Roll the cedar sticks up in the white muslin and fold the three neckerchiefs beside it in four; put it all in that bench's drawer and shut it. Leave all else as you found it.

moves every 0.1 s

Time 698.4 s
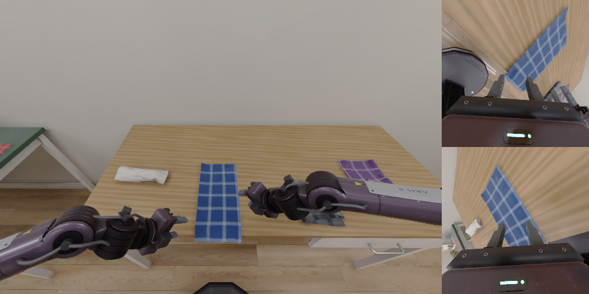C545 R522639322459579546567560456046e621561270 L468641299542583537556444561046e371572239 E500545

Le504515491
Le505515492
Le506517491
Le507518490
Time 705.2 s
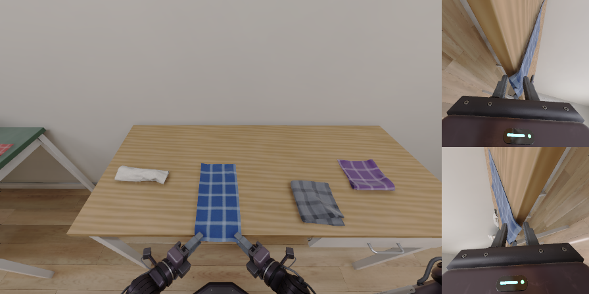C545 R515665298440534572522594474029e614595254 L481665298560535572523406526028e430605182 E500545

hold
R499499499500500500495 L499499500501500500495
Le505500499
R500500500500500500496 L500500499500500500497
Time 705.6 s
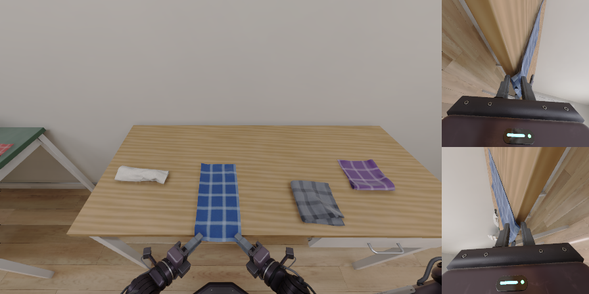C545 R515665298440534572522594474020e614595254 L481664298561534572523406525020e431605182 E500545

hold
hold
R499499499500500500495 L499499499500500500495
hold
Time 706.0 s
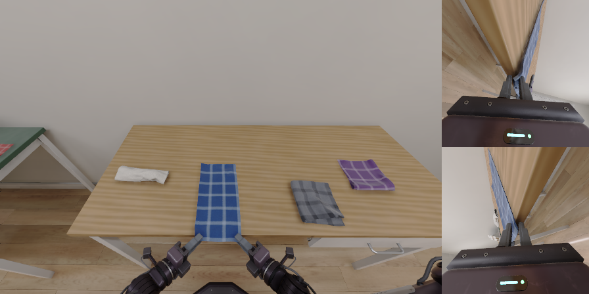C545 R515665298440534572522594474015e614595254 L481664298561534572523406526015e431606182 E500545

R500499499500500500495 L500500499500500500495
hold
R500500499500500500497 L500499500500500500497
hold
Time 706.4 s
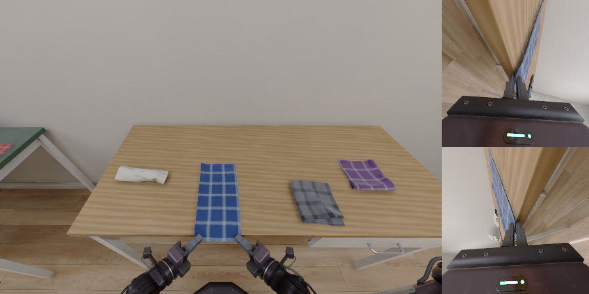C545 R515664298440534572521594474004e614595254 L482664298561535572523406526004e431606182 E500545

R500501499500500499505 L499500499500500500505
R500501499500500499497 L499500499500500500497
hold
hold
R500500499500500500505 L500500499500500500497
